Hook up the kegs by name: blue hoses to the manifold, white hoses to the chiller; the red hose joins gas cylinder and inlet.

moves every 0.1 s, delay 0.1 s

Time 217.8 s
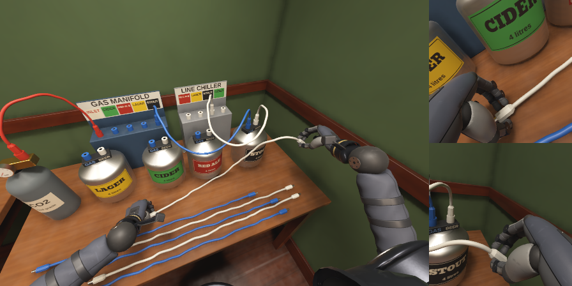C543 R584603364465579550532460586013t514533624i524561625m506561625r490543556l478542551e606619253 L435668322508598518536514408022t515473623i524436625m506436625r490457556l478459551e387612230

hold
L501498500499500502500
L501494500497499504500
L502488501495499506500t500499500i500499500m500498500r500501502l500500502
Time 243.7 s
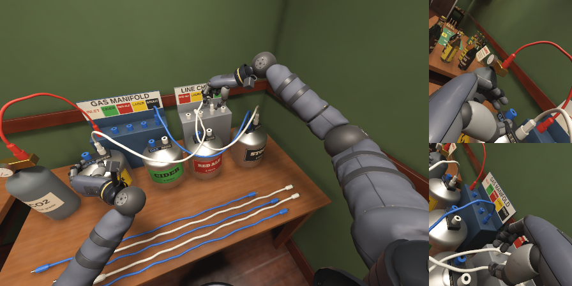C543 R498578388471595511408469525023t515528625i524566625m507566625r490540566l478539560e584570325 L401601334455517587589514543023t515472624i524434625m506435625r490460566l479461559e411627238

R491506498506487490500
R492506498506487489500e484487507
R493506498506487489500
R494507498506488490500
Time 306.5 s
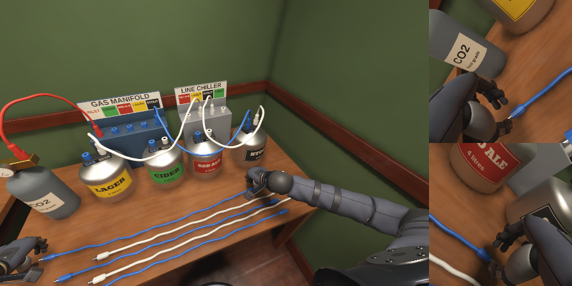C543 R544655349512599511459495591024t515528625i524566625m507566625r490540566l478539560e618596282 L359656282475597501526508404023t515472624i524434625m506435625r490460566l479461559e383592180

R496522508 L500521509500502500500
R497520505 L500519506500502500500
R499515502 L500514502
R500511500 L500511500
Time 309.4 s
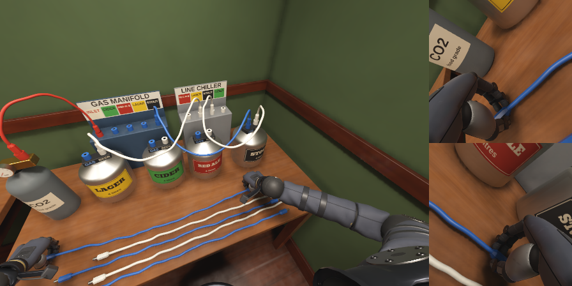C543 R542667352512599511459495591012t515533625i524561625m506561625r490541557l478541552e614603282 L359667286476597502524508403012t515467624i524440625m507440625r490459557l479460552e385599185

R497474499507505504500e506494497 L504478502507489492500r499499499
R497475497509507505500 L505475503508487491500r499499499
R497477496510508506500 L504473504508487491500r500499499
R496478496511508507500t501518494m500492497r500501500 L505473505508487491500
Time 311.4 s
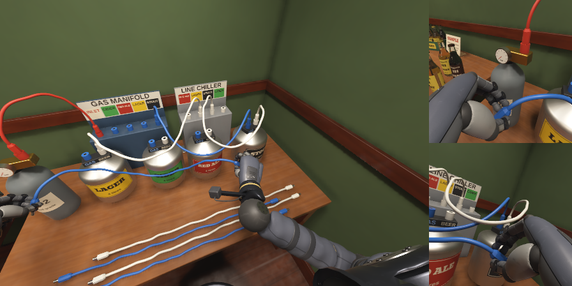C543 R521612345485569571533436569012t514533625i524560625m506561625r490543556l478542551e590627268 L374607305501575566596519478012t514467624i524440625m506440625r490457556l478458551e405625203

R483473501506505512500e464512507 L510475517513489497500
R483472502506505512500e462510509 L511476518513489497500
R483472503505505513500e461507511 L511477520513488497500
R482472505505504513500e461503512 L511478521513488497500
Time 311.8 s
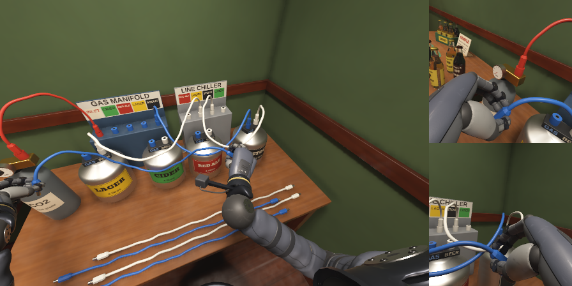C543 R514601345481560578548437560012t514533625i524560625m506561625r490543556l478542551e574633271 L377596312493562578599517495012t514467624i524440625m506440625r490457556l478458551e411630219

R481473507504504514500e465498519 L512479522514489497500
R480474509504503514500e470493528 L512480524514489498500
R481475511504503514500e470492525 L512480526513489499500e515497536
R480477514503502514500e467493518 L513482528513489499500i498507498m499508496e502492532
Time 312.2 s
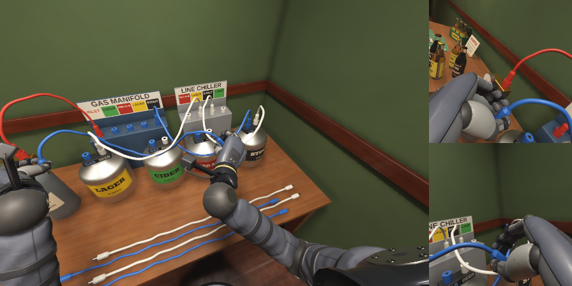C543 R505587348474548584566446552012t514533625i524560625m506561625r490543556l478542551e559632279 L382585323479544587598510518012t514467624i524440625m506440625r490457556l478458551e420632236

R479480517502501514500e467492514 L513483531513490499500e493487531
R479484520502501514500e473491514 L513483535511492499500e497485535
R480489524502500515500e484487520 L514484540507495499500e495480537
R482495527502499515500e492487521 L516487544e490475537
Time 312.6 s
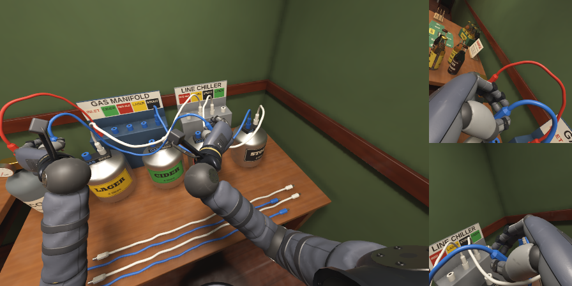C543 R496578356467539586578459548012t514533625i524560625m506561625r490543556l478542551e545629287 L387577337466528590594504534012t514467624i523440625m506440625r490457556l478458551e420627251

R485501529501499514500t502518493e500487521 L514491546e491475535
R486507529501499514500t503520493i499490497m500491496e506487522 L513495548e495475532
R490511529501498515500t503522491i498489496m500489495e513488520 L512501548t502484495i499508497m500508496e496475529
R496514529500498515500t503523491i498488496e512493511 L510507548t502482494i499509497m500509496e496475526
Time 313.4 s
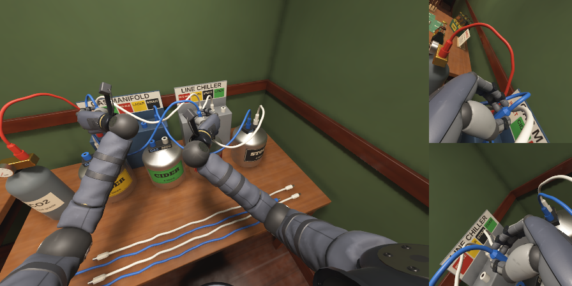C543 R488584380451519585586494551012t514534624i524560625m507561625r490543556l478542551e550622298 L397578377464526590593503536012t514467624i523440625m506440624r490457556l478458551e418607277

R517514513 L501525517
R511508508 L499518508t502484495i499507498m499506498
R507504503 L499510503
Lm499507497
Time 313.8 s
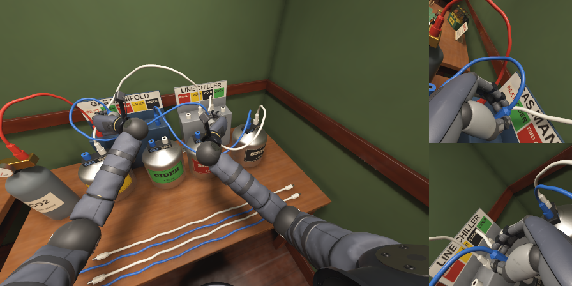C543 R495590386450518585586497552012t514534624i524560626m507561625r490543556l478542551e556623297 L397588386465526590593503536012t515467624i523440625m506440625r490457556l478458551e421606279

hold
hold
hold
hold
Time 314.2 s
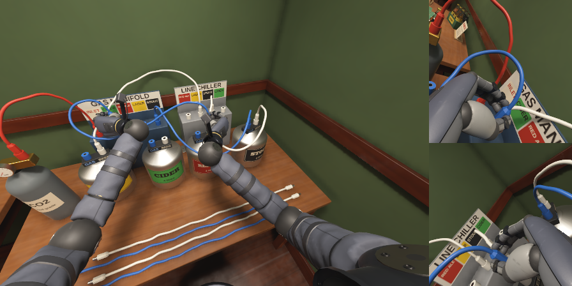C543 R495591387450518585586496551012t514534624i524560626m507561625r490543556l478542551e557623297 L397589386465526590593503536012t515466624i524439625m506440625r490457556l478458551e422606279

Rt504523492
hold
hold
Rt504524491m499488495
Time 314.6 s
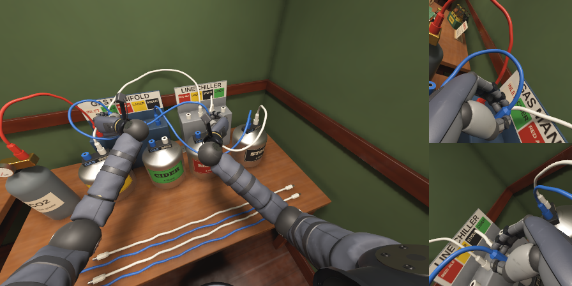C543 R495591387450518585586496551012t514534624i524560626m507561625r490543556l478542551e557623297 L397589386465526590593503536012t515466624i524439625m506440625r490457556l478458551e422606279

hold
hold
R500500500
hold
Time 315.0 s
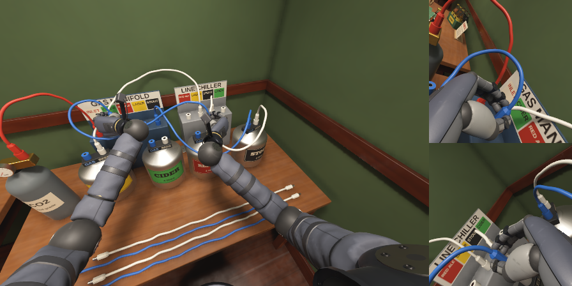C543 R495591387450518585586496551012t514534625i524560626m506560625r490543556l478542551e557623297 L397589386465526590593503536012t515466624i524439625m506440625r490457556l478458551e422606279

hold
R496501499
R490503498
R484506497 L504502504500500501500
R479509497 L510505509
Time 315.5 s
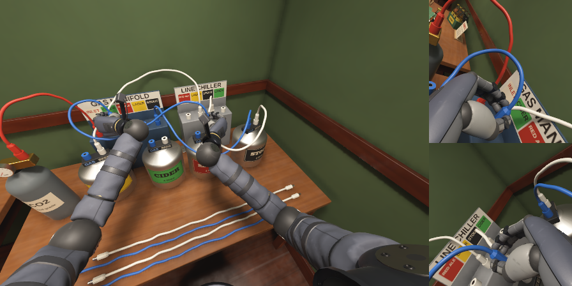C543 R494591386450518585586496551012t514534625i524560626m506560625r490543556l478542551e555623296 L397589386465526590593503536012t515466624i524439625m506440625r490457556l478458551e422606279

R479513497e487501498 L516511515499500501500
R483517497501500500500e491501497 L520518518499500502500
R490516498 L517519514
R495513499 L509515507
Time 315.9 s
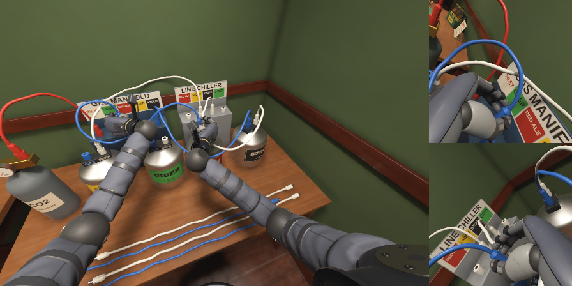C543 R485597385450517585586496551012t514534625i524560626m506560625r490543556l478542551e550624295 L403594392464526590593505536012t515466624i524439625m506440625r490457556l478458551e428603283

R498508499 L502510502
R499505499 L500507500
R500505500 L500506499
R501505500 L501505500
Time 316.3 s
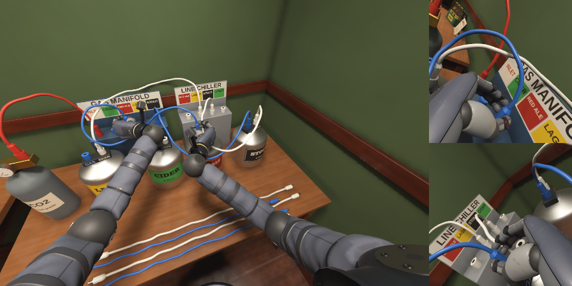C543 R484601385450517585586496551012t514534625i524560626m506560625r490543556l478542551e549625294 L405599394464526590593506536012t515466624i524439625m506440625r490457556l478458551e430603284

R501504500 L500506500499500500500t501482494i498510497m500508497
Rt503520493i498490497m500490496 Lt500480493i498511496m500509496
Rt502518494i498491497m500491496 Lt500479492i498513496m500510496
Lt500479492i498513495m500511495
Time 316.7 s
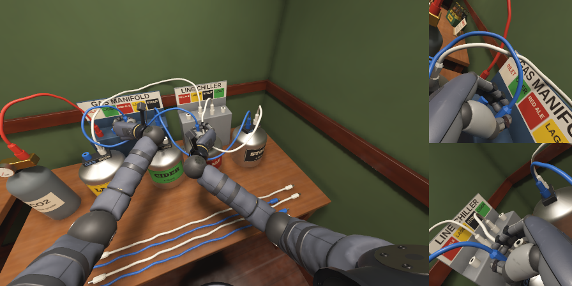C543 R484602385450517585586496551012t515533625i524560626m506560625r490543556l478542551e550625294 L405600394464525590593506536012t517466624i524438626m506440625r490457556l478458551e430604284

Rt502519493
Rt502522492i498489496m499490495 L500502500
Rt502524491i498488496m499489495 L500497501
Rt503525491m499488495 L500495501
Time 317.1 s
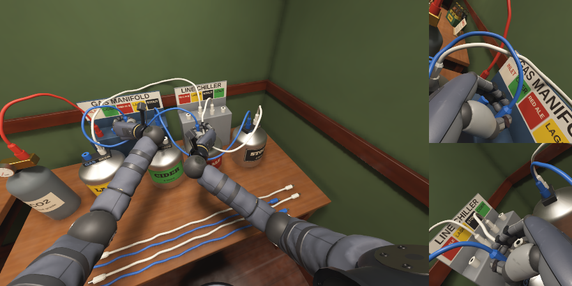C543 R484603385450517585586496551012t515533625i524560626m507560625r490543556l478542551e550625294 L405600394464526590593506536011t517466624i524439625m507440625r490457556l478458551e430604284

L502496500t500482493i498511496m499509496
R500501500 L502500499t499485495i498509497m499507497
L501502499
Rt502522492m498489495 L500504500
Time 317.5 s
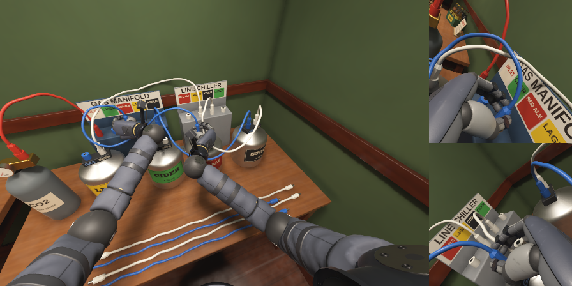C543 R484603385450517585586496551012t515534625i524561626m507560626r490543556l478542551e550625293 L406598394464526590593506536011t516466624i524439625m507440625r490457556l478458551e430603284

Rt502525490i497487495m498487494 L500505500t501484495
L500505500
Lt501482494i498510497m499508497
Lt500480493i498511497m499509496
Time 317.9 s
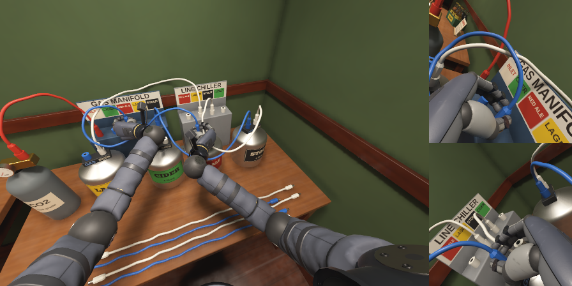C543 R484603385450517585586496551012t515534625i524561626m506560626r490543556l478542551e550625294 L406599394464526590593506536012t516466624i524439625m506440625r490457556l478458551e430604284

Lt500478491i498512496m499510495
Li497513495m500511495
L500503501
L500499501t500479492
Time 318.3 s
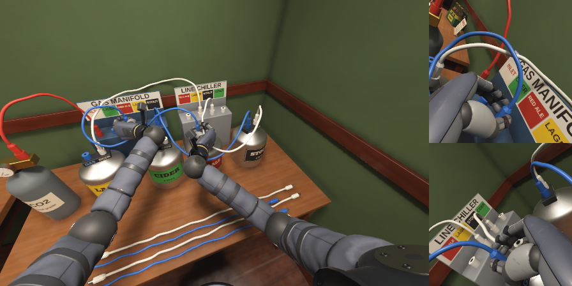C543 R484603385450517585586496551012t515534625i524561626m506560626r490543556l478542551e550625294 L406599394464526590593506536011t516465624i524439626m506440625r490457556l478458551e430604284

L500496500
L499496500t500479492i498512496m499510496
L498499499t500485495i499509497m499507497
L499502499
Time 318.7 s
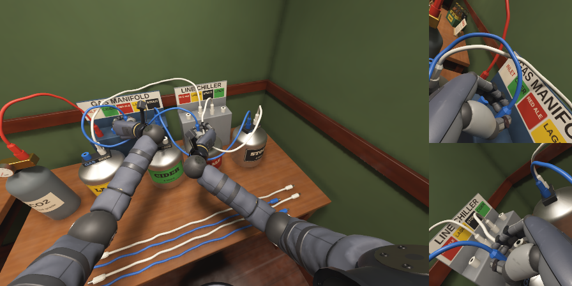C543 R484603385450517585586496551012t515534625i524561626m506560626r490543556l478542551e550625293 L406598394464526590593506536011t516466624i523439625m506441625r490457556l478458551e430604284

L499504500m500507497
L500505500
L500505500
Lt500484494
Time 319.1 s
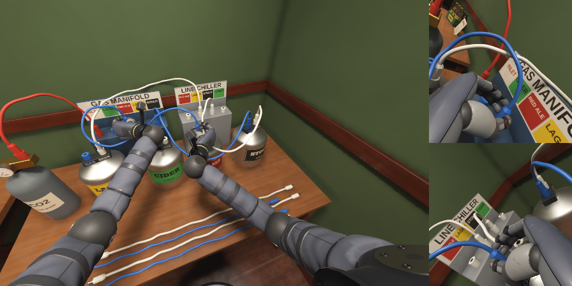C543 R484603385450517585586496551012t515534625i524561626m506560626r490543556l478542551e550625293 L406599393464526590593506536012t516466624i524439625m506441625r490457556l478458551e430604284

Lt500482493i498510496m500508496
Lt500479492i498512496m500509496
Lt500478492m499510496
L500503500
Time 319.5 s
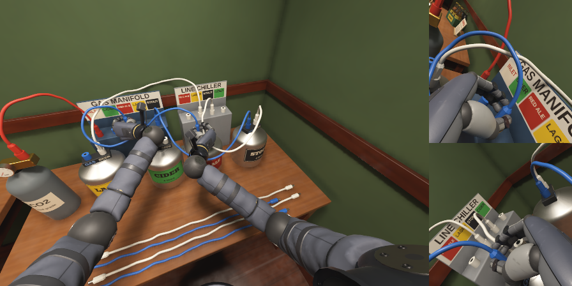C543 R484603385450517585586496551012t515534625i524561626m506560626r490543556l478542551e550625294 L405599394464526590593506536011t516466624i524439625m506441625r490457556l478458551e430604284

L500499500
L500496501t500479492i497513496m500510495
L499496501t500480492i497512496
L499499501t500485495i498509497m500507497
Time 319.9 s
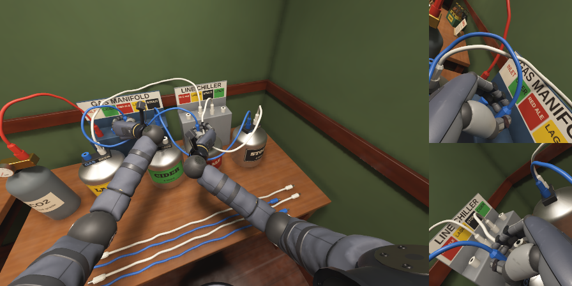C543 R484603385450517585586496551012t515534625i524561626m506560626r490543556l478542551e550625293 L406599393464526590593506536011t515465624i524439625m505441625r490457556l478458551e430604284

L499502500
L500503500
L500505500
L500505500
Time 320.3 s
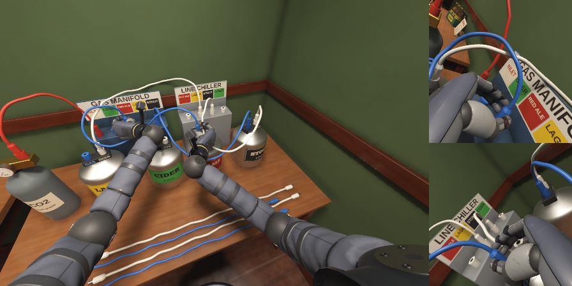C543 R484603385450517585586496551012t515534625i524561626m506560626r490543556l478542551e550625293 L405599394464526590593506536012t515466624i524439625m506441625r490457556l478458551e430604284

L500504500
hold
Lt500483494
Lt501480493i498511497m500509496
R499502500t504532485i497483493m500484492 L500503501t502472487i497515494m500513493l500500501
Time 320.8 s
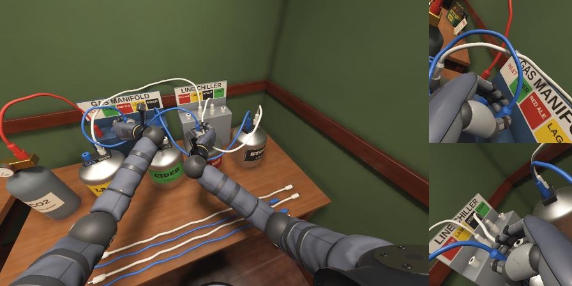C543 R484603385450517585586496551012t515534625i524561626m506560626r490543556l478542551e550625293 L405600394464526590593506536012t515466624i524439625m506441625r490457556l478458551e430604284

R499505501t506544474i496476489m499477487l500500501 L500507501t505459477i496522490m499520489r500500501
R498509501t507546472i495475488m498476486 L501510502t505457474i496524488m499521487r499500500
R498511501i496474488 L501511503t505457474i495525488m498522487
R497511502l501500500 L501511504t505458475i496526488
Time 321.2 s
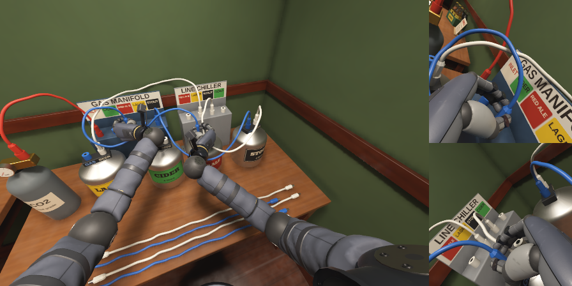C543 R483604385450516585586496551011t515535624i523561626m507560626r490543556l478542551e549625294 L405601394464526590593506536010t516464624i523439626m507441625r490457556l478458551e430604284

L501511503l501500499
hold
hold
L500508503
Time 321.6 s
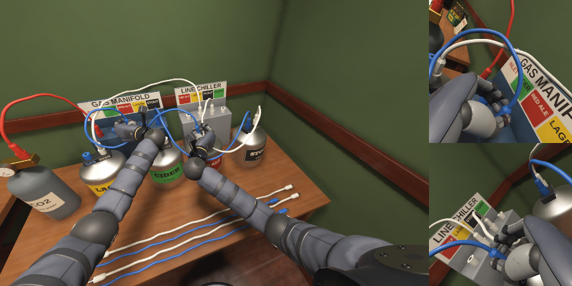C542 R483605385450516585586495551010t516535624i527560626m507561626r490543556l478542551e549626294 L405602395464525590593506536009t516464624i524439626m505441625r489458556l478458551e431604285

L500505502e496500499
L499502500
R498507502 L499503501
L500505502
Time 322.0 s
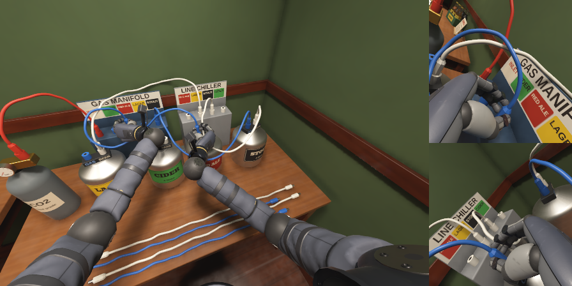C543 R483605385450516585586495551010t517535624i527560626m507561626r490543556l478542551e549626293 L405602394464526590593506536009t515464624i524439625m505441625r489458556l478458551e430604284

hold
hold
L501507502
L501509502
hold
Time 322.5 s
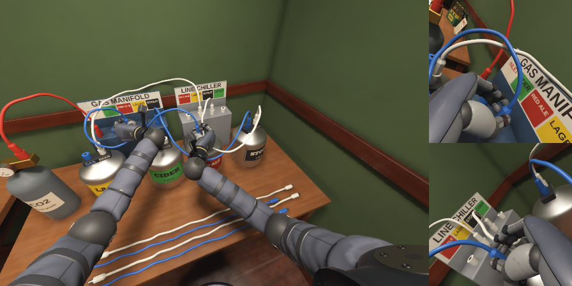C543 R483605385450516585586495551010t517536624i527560626m507561626r490543556l478542551e549626293 L405602394464525590593506536009t515464624i524439625m505441625r489458556l478458551e430604284

hold
L500505502t502477490i498514495m500512494
L500501501t499500500i500501500m500501500
L499501500t500501500i500498500m500499500
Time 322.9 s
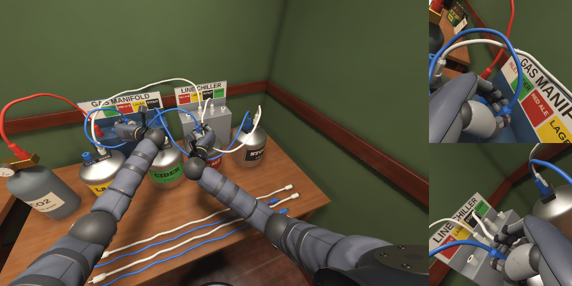C542 R483605385450516585586495551010t517536624i527560626m507561626r490543556l478542551e549626294 L405602394464525590593506536010t516464624i524439625m505441625r489458556l478458551e430604285

L499501501t500502500i499497500m500497500
Lt500502499i499496499m500497499
Lt500506500i499495500m500495500r500501502l500501501
Li500497500m500497500r501503503l500502505
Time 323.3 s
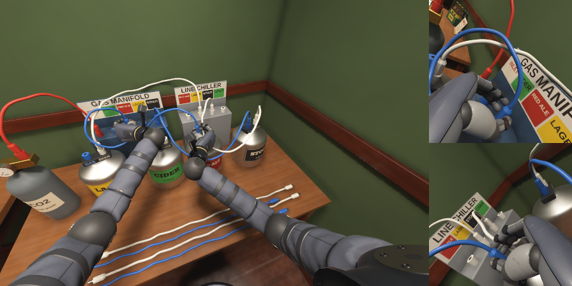C543 R483605385450516585586495551010t517535624i527560626m507561626r490543556l478542551e549626293 L405602394464526590593506536016t515468624i524436625m506438625r489458556l478458551e430604284

Lt500503500i500500501r500501506l500501504
L499501502t500501500i500501500r500501504l501502504
L499502503m501500500l501501504
Lr500500502l501501504
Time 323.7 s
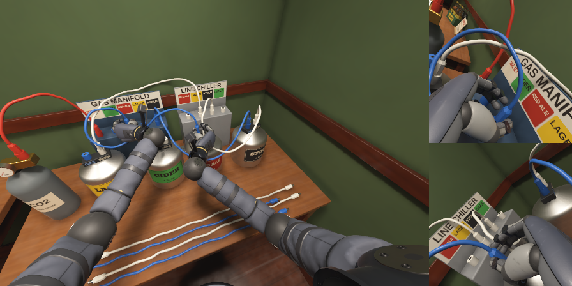C543 R483605385450516585586495551010t517535624i527560626m507561626r490543556l478542551e549626293 L405602394464526590593506536024t515472624i524433626m506435625r490460561l478460555e430604284

Lr500500502l500499503
Lr500500502l500500501
Lr500500502l500500501
L499501501501500499500r500500502
